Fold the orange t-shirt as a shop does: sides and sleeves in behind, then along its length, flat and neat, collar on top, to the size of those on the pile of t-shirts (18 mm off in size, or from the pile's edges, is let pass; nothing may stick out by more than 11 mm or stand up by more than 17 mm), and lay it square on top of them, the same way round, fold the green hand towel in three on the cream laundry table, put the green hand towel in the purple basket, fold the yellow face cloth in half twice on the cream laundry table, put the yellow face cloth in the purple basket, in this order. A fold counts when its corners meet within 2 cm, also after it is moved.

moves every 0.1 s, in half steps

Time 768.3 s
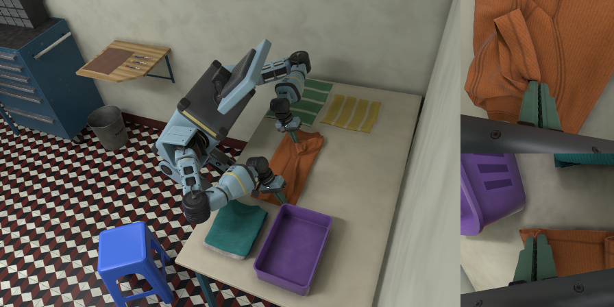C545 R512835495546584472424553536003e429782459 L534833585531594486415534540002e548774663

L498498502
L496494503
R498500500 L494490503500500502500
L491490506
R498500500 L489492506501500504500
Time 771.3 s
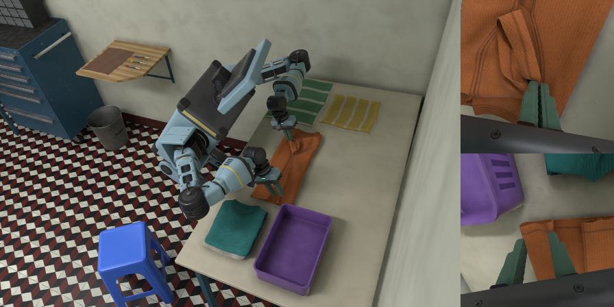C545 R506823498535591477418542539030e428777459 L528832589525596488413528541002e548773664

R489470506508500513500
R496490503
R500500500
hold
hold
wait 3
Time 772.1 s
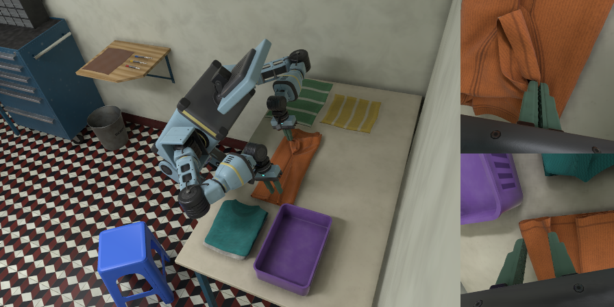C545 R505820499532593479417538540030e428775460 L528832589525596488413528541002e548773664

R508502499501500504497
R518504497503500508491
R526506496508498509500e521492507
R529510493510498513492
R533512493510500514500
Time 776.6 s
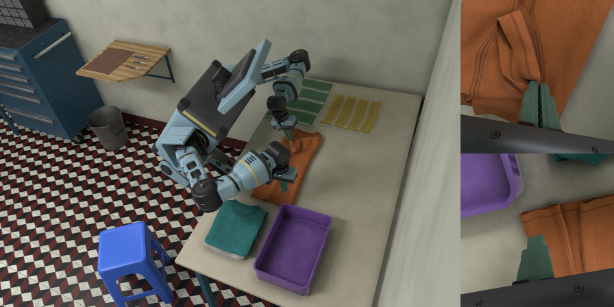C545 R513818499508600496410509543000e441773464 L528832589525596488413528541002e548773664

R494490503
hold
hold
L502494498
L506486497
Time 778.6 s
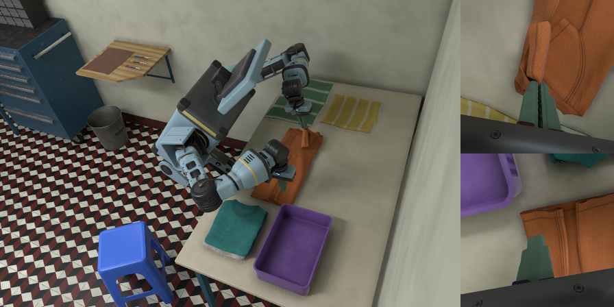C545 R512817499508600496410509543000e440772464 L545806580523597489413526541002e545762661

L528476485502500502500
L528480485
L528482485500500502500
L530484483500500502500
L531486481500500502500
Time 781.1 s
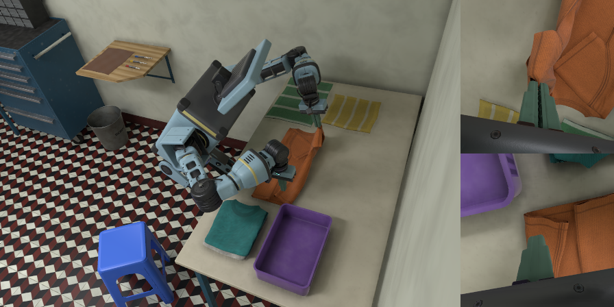C545 R512817499508600496410509543000e440772464 L557799571523597489413525542002e545761652

L467512509497500494500
L469514511497500494500e499496518
L469516511497500494500
L469516511497500494500
L471520511497500494500
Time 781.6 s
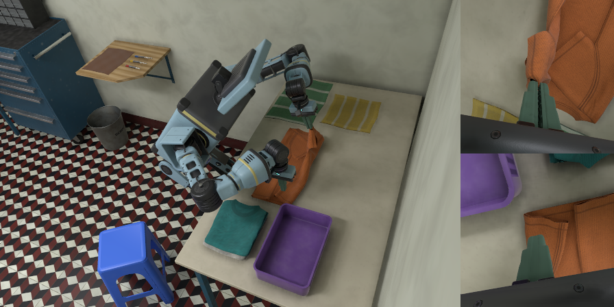C545 R512817499508600496410509543000e440772464 L549803574528595486414531541002e545760656

L473522510497500494500
L473524510497500496500
L475526510497500496500
L475528508499500494500
L477526508499500494500
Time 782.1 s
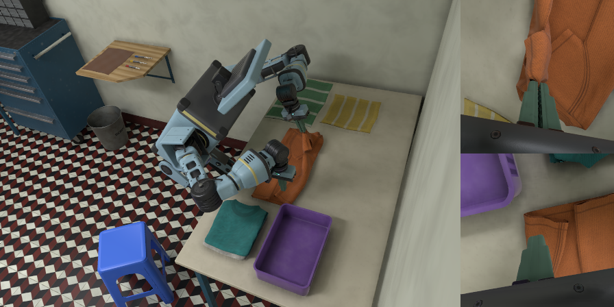C545 R512817499508600496410509543000e440772464 L541810576533593485416536540002e546762658

L477526508497500496500
L479528509497500496500
L479530509
L481532507500500498500e502506498
L481532507497500496500e502506500
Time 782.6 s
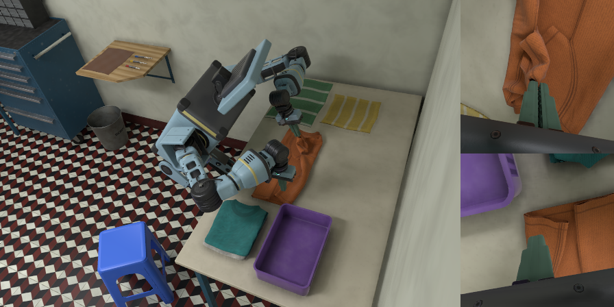C545 R512817499508600496410509543000e440772464 L536818579535592483417539540002e546765658

L483532507e501508496
L483534507500500498500
L485534507
L487534504
L487532504
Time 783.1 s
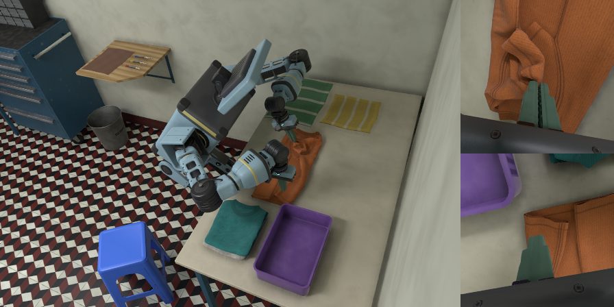C545 R512817499508600496410509543000e440772464 L531827580536592483418540540002e547768657

L488528504
L492522503
L496516501
L498508500
hold
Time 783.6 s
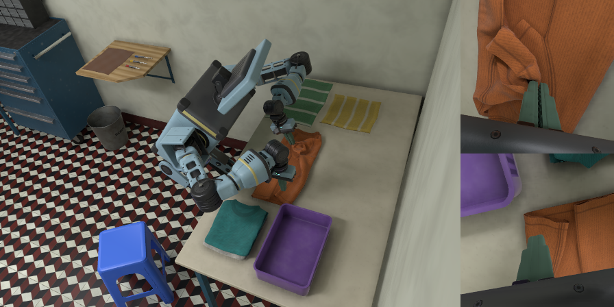C545 R512817499508600496410509543000e440772464 L530832581536592483418540540002e548771656

hold
hold
L504492499
L508482499
L512470498500498502500
L516462497501500504500
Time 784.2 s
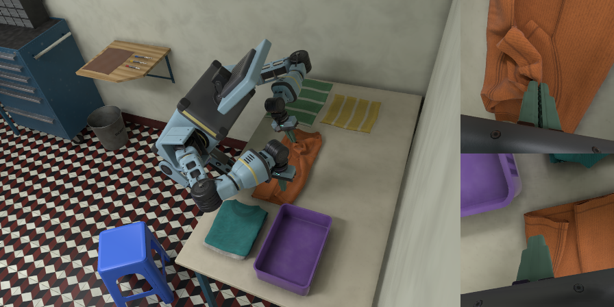C545 R512817499508600496410509543000e440772464 L532827580535592483417539539002e548770657

L521458494503500504500
L525456494503500504500
L527456493503500504500e494476511
L527460493501500504500
L529462491503500506500
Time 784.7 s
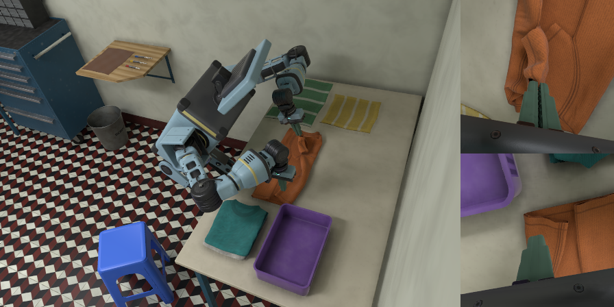C545 R512817499508600496410509543000e440772464 L539815579531594485415535540002e546765660

L533464491503500506500
L537466488503500504500
L538466486503500504500
L540464485503500506500
L542468485501500506500
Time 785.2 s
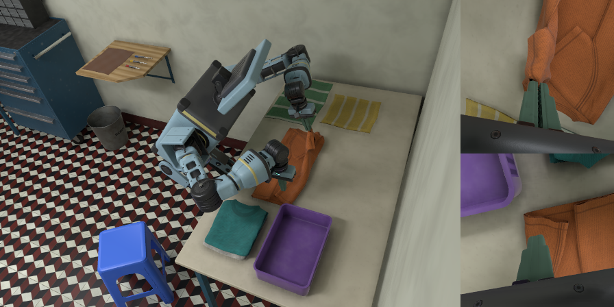C545 R512817499508600496410509543000e440772464 L549806576526596487414529541002e546762658

L544472485501500506500
L544478485503500504500
L542484483503500504500
L544492483503500504500
L545500480503500504500e498498476
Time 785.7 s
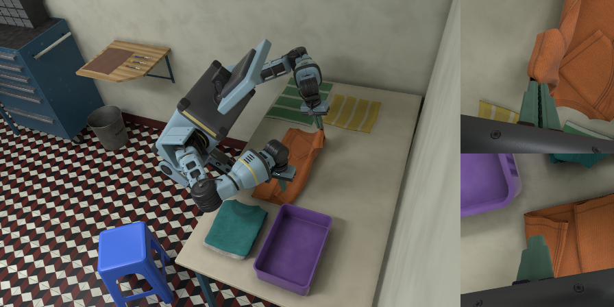C545 R512817499508600496410509543000e440772464 L562801571522597490412524542002e546762653

L547506480
L547510480500500502500
L549516480
L547518478
L545520478500500502500
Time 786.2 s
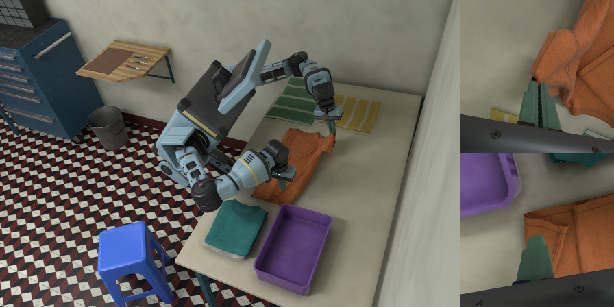C545 R512817499508600496410509543000e440773464 L575805566520598491412522542002e546764645

L541522481
L540526481
L538528482500500500500
L534534482
L532538485
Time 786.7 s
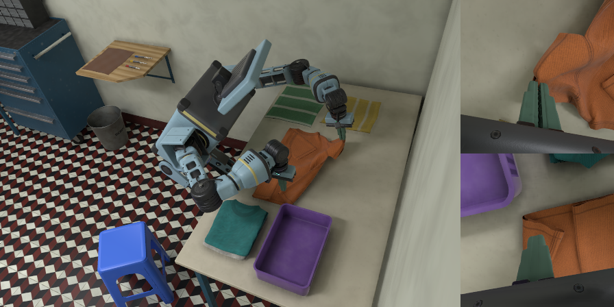C545 R512817499508600496410509543000e440773464 L585813561519598491412521542002e546769637

L530544485
L526546488
L524548488
L522546488
L518548489
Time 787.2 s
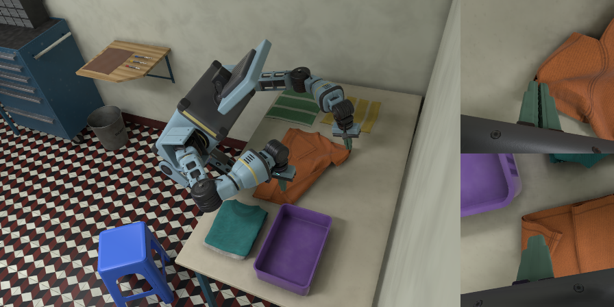C545 R512817499508600496410509543000e440773464 L592826558519598491412521542002e546776631

L515544491
L513540494
L509530494
L505524495
hold
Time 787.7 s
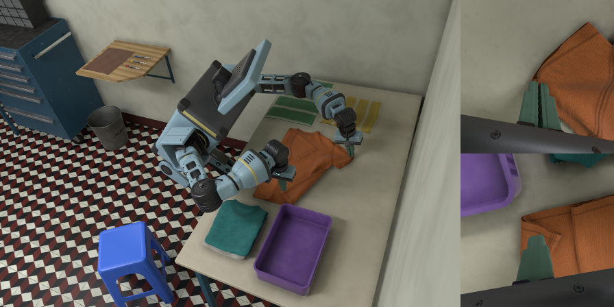C545 R512817499508600496410509543000e440773464 L595835556519598491412521542002e545782628

hold
L500500500
hold
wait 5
L500500500500500500512
hold
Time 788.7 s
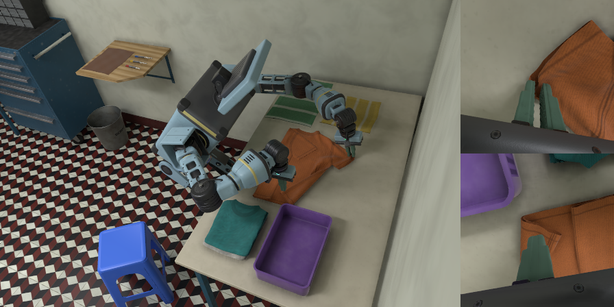C545 R512817499508600496410509543000e440773464 L595835556519598491412521542014e545782627

hold
hold
L500498500500500500511
L500494500
R500500500500500500510 L500490502
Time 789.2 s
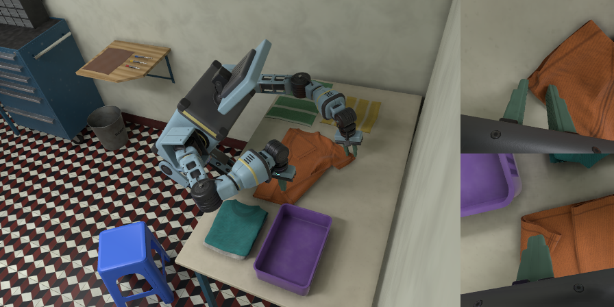C545 R512817499508600496410509543000e440773464 L595834556519598491412521542025e545782627

R496500501500500500506 L497484505500500502500
R490500504500500500507 L493474509
R485502507 L488454514500500502500
R483502507500500500504 L483446519503500504500
R479502509 L475458522503500504500
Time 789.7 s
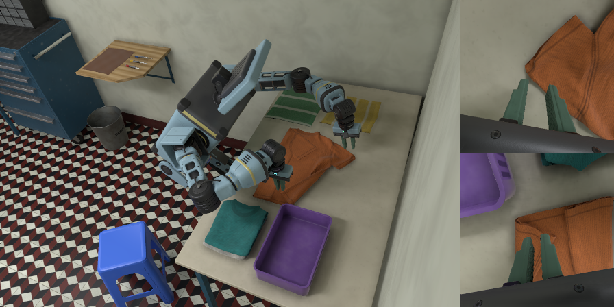C545 R509817500508600496410509543011e439773463 L592825559517598492411519542025e546777631

R477504510e488494498 L472476527503500504500
R477504510 L471488531503500504500
R477502510500500500503 L467496532501500504500
R475504510 L463502534501500504500e508490547
R475506510 L461502537503500504500
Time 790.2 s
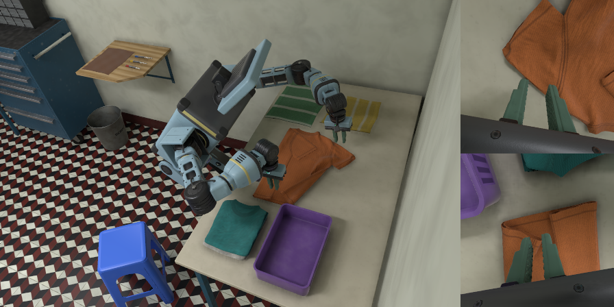C545 R502818503508600496410509543014e434772462 L582822568514599493411516543025e548774643

R477506510 L459500537
R477506510500500502503 L456502540503500504500
R478506512 L454500542
R476506512 L451500545501500504500
R476506512 L449500545
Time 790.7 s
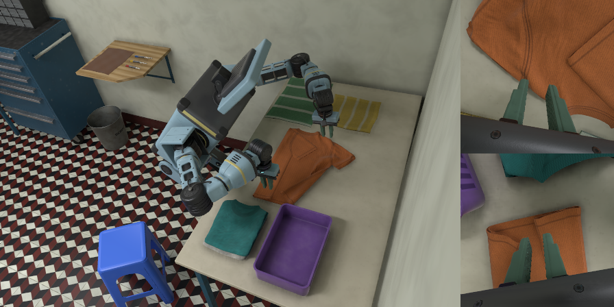C545 R496820506507600496410508543017e431773461 L569822580512599494411513543025e549773656

R478506512500500500503 L445502548503500504500
R477506510 L441504550
R475508510 L439504550503500504500
R476508512 L438502553e490494552
R478508512500500502503 L434504555503500504500e489494555
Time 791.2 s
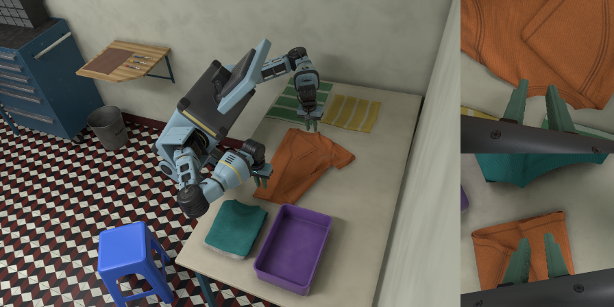C545 R489822509507600496410508543023e428774460 L552823593510599495410511543025e547773671

R476508512 L430504558e487496555
R476510512 L428506558503500504500
R479508509 L432504556
R483506509 L439504548501500504500
R485506507e492498499 L454504538
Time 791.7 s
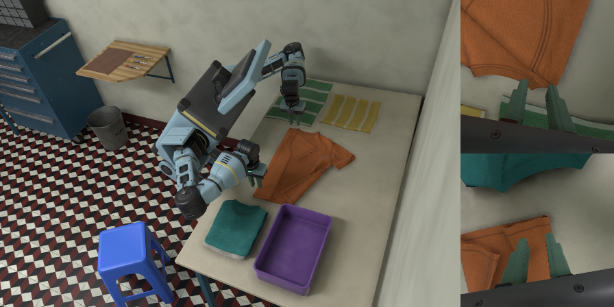C545 R483824512507600496410508543023e425776459 L534824607507600496410508543025e543773684

R489506506502500500503e492494501 L470504525
Re494494501 L484502513
R500500500
L500500500
hold
hold
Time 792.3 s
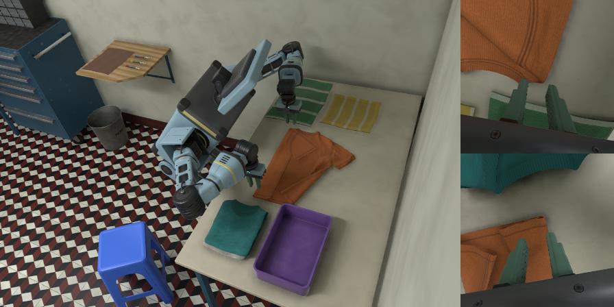C545 R482824513507600497410507543026e424775459 L531824610507600496410507543025e542773687

hold
R498506500 L498506500
R496512501 L496512501
R496518499 L494518501
R494522499 L494524503
R494528501498500498500 L494528503500500498500
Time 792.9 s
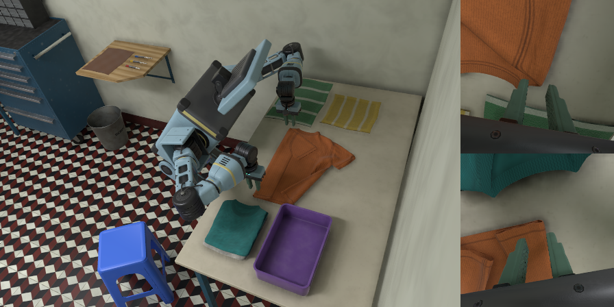C545 R481828512507600497410507543026e423776459 L530828610507600496410507543025e542775687

R496530501 L492530503
R496532499 L494532501
R498532498 L498530500500500498500
R500528500 L498526500e502508498
R500526500 L500524500e500502502
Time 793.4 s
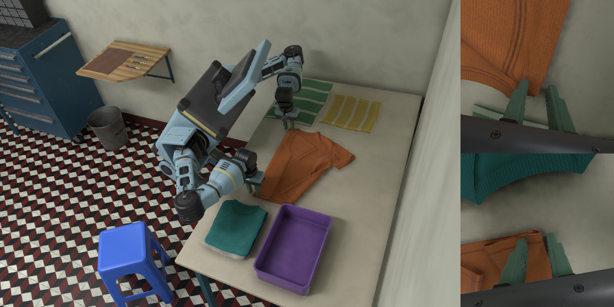C545 R481836512507600496410508543026e423780458 L529836611508600497410509543025e543779687

R500520500 L502518500e500502502
R500514500500500498500 L500514500e502508500
Le502510498
R500506500
hold
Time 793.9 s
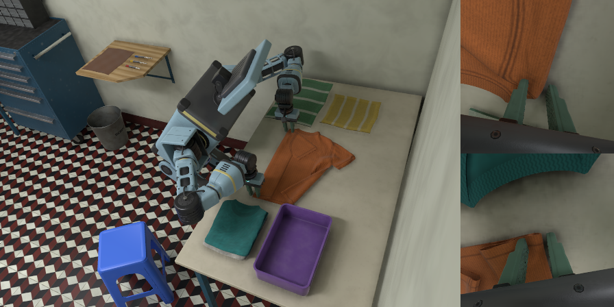C545 R481839512509600496410510543026e423782458 L529839610508600496410509543025e543780687

hold
hold
R500506500500500502495 L502504500500500502496
R502506500500500502490 L504504497500500502491
R504508499 L504504497
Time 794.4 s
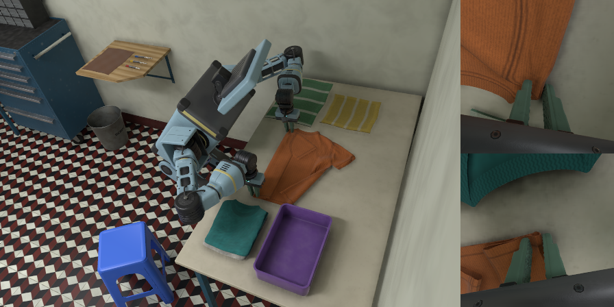C545 R481839512509600495410510543016e423781458 L529839610508600496410509543016e543780687

R504508497502500502494 L504504499500500500494
hold
R502508500502500502496 L504506499502500502497
R504508497500500502500 L506506497
R504508497
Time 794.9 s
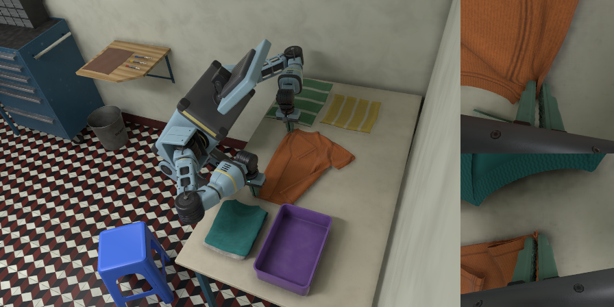C545 R482839512508600496410510543005e423781458 L530838610508600496410509543007e543780687

L504506499
R502508500502500502495
R502508500
R502508500500500500500
hold
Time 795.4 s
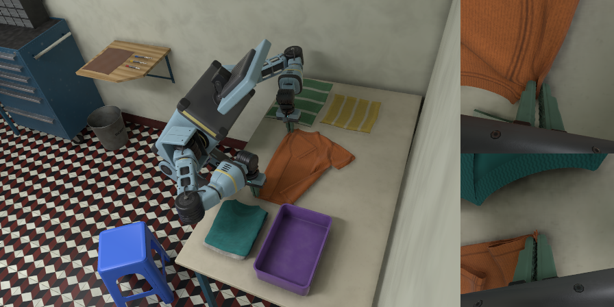C545 R482839512509600496410510543003e423782458 L530838610508600496410509543007e543780687

hold
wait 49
R500498500 L502496500500500500500
R500486500 L502484500
R502470500500500498500 L502470502500500498495
R504456499 L503456504
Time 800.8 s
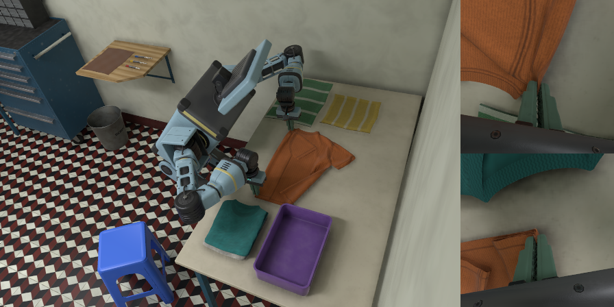C545 R483834511509599496410510543003e423780458 L531834610509600496410510543003e543779687

R504446499498500498500e500490500 L503446504499500496500e493470507
R504442497498500498500e499472504 L503444504497500496500e490468504
R506442497497500496500e497462505 L502442502497500496500e491470506
R508440499497500492500e497468505 L504442501497500494500e490470504
R510442496496500490500e499476504 L506442499497500492500e491472506
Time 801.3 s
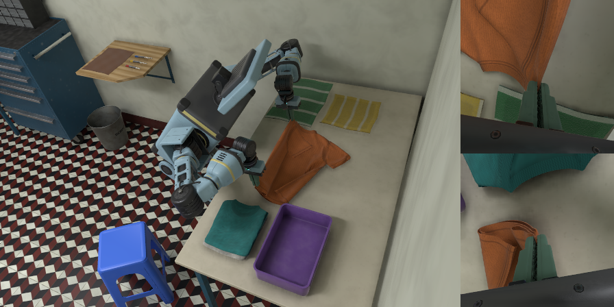C545 R484818511514599493411515543003e423773459 L532818610513599493411515543003e541771689

R513442494494500491500e499474504 L510442498496500490500
R515442493494500491500 L513442496496500488500
R515442493494500489500 L517442493494500489500
R517442491494500489500 L519442493494500489500
R521442491494500489500 L521442492496500488500
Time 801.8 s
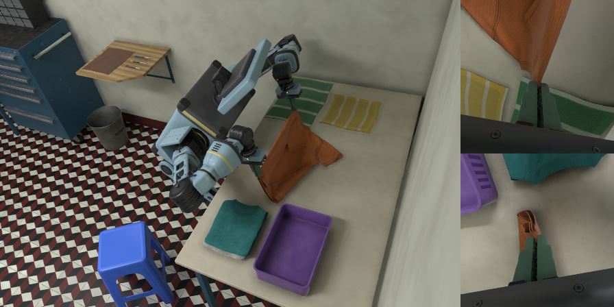C545 R489802509523597489413526542003e423767461 L536802609523597489413526542003e539764689

R521442491494500491500 L523442490496500490500
R521444491496500490500 L524444488494500491500
R522444488496500488500 L524444488494500489500e493476495
R522444488494500489500 L523444490494500487500e491474495
R522444488492500487500 L523444490494500487500e493478495
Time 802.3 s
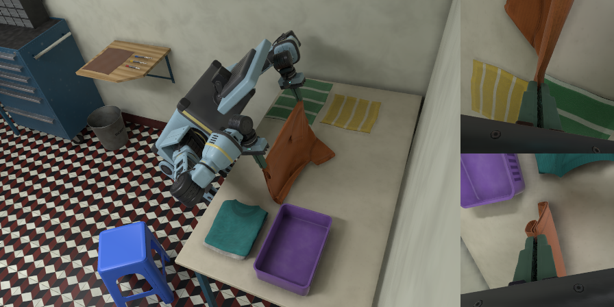C545 R495786506532593484416536540003e425762463 L542786606533593484416537540003e537758687

R524444488491500485500 L527444490493500485500e493480495
R526444488491500483500e513492506 L528444487491500483500
R528444487491500481500 L528446487491500483500e500492490
R530446485491500481500 L530444487491500481500e507500483
R532444485491500481500 L532446485491500481500e504496485
